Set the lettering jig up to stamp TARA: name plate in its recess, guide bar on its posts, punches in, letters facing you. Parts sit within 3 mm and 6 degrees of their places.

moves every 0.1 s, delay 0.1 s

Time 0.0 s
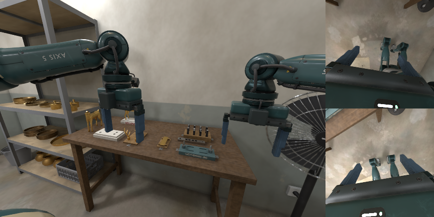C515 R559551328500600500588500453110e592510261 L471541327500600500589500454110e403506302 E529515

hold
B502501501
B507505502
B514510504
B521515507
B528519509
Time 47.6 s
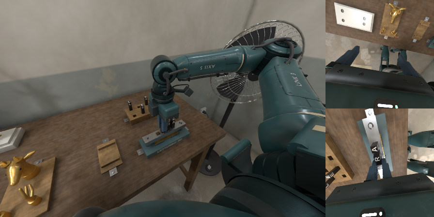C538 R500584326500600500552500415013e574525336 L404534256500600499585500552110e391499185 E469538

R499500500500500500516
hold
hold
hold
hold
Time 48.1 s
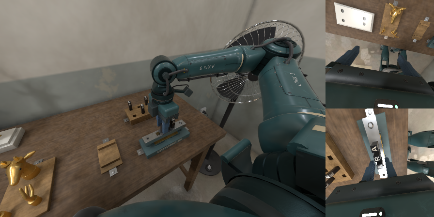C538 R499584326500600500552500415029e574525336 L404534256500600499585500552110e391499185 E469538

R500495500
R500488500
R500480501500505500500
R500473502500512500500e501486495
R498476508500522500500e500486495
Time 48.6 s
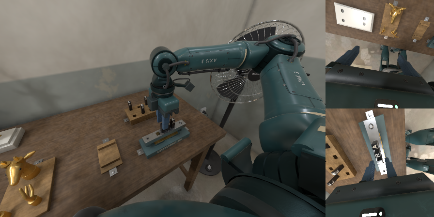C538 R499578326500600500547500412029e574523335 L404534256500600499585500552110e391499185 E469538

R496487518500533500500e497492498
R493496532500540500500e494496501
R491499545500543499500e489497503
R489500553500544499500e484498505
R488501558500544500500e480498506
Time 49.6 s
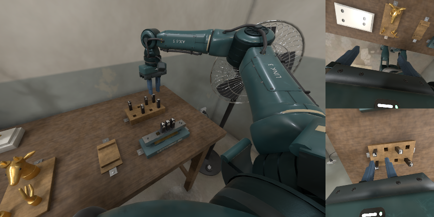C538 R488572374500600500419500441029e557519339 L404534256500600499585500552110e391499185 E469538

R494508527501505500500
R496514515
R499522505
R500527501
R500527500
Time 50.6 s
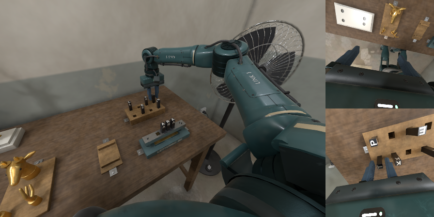C538 R486589385500600500415500447029e548527342 L404534256500600499585500552110e391499185 E469538

hold
R500500500500500500471
hold
hold
hold
hold
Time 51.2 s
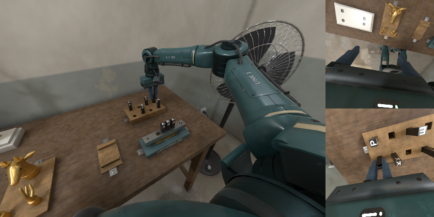C538 R486589385500600500415500447014e548527342 L404534256500600499585500552110e391499185 E469538

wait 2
R500495500
R500487500
R500474500500497500500
R500462500500491500500
R500457499500481500500
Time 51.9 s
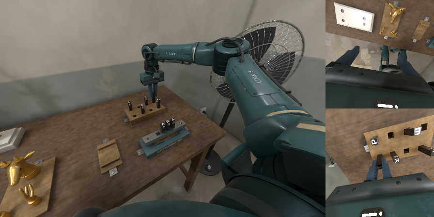C538 R486583385500600500416500446013e548525341 L404534256500600499585500552110e391499185 E469538

R499460496500471500500
R499472487500463500500
R499487475500459500500
R499495461500456500500e520494496
R499498448499456500500
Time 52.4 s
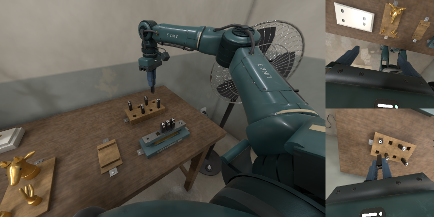C538 R486567380500600501451500413013e550519339 L404534256500600499585500552110e391499185 E469538

R501499440499456500500
R503500438499458500500
R506502438499464500500
R509504437499472500500e517497495
R512510443499482500500
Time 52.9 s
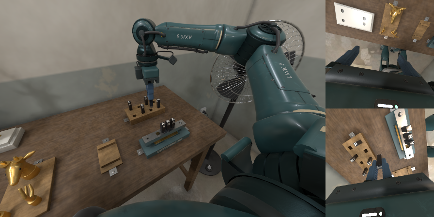C538 R487566347500600501537501407013e562518337 L404534256500600499585500552110e391499185 E469538

R515518452499492500500
R514519464
R510515477
R505508489
R502503497
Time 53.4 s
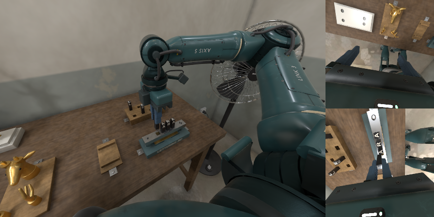C538 R494574324499600500552501415013e569519336 L404534256500600499585500552110e391499185 E469538

hold
hold
hold
R500501500
R500503500
R500505500
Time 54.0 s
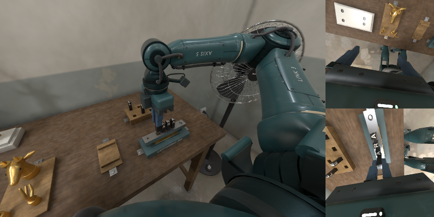C538 R495575323500600500552500415013e570520336 L404534256500600499585500552110e391499185 E469538

R500506499
R500506499
R500505500
R500505500
R500505500
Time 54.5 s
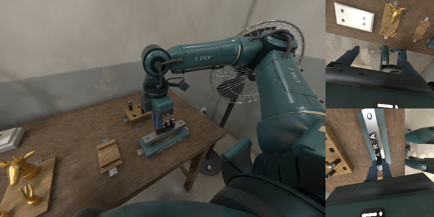C538 R495578323500600500552500415013e569521337 L404534256500600499585500552110e391499185 E469538

R500505500
R500505500
R500505500
R500506500
R500506500
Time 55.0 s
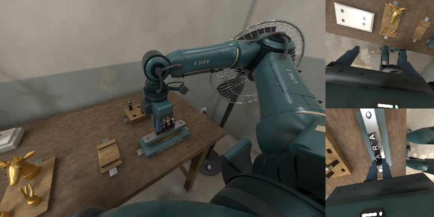C538 R495581323500600500552500415013e569522337 L404534256500600499585500552110e391499185 E469538

R500505500
R500505500
R500504500e499497499
R500502500e499497499
hold
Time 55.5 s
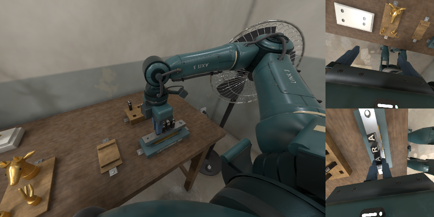C538 R495584323500600500552500415013e569523337 L404534256500600499585500552110e391499185 E469538

R500500500
hold
R500500500500500500537
hold
hold
hold
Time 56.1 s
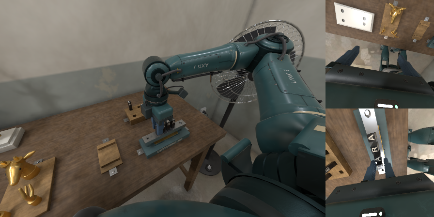C538 R495584323500600500552500415028e569523337 L404534256500600499585500552110e391499185 E469538

hold
hold
R500498500
R500491500
R500481501
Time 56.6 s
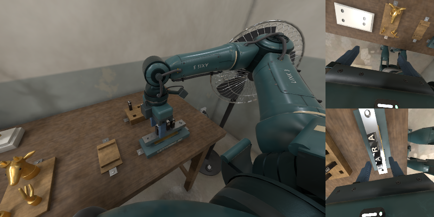C538 R495584323500600500552500415050e569523337 L404534256500600499585500552110e391499185 E469538

R502466503
R506456507
R513457516
R518463523e517494491
R517477522e514497493
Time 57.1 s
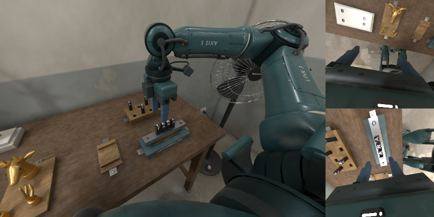C538 R498565327499600500552500415050e573518334 L404534256500600499585500552110e391499185 E469538

R512491515
R505498507
R501500502
hold
hold
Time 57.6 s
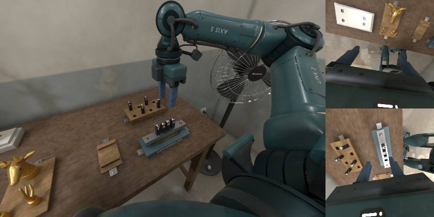C538 R503559334500600500552500415050e577518332 L404534256500600499585500552110e391499185 E469538

hold
hold
hold
hold
hold
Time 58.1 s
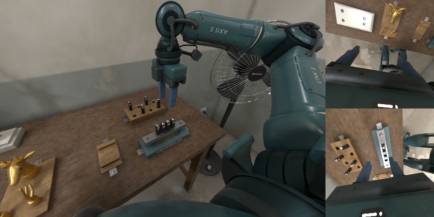C538 R503559334500600500552500415050e577518332 L404534256500600499585500552110e391499185 E469538

hold
hold
hold
hold
hold
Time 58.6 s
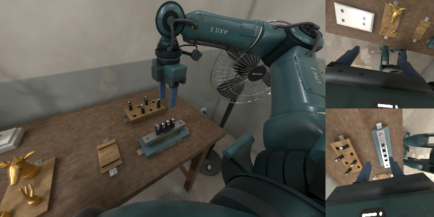C538 R503559334500600500552500415050e577518332 L404534256500600499585500552110e391499185 E469538

done
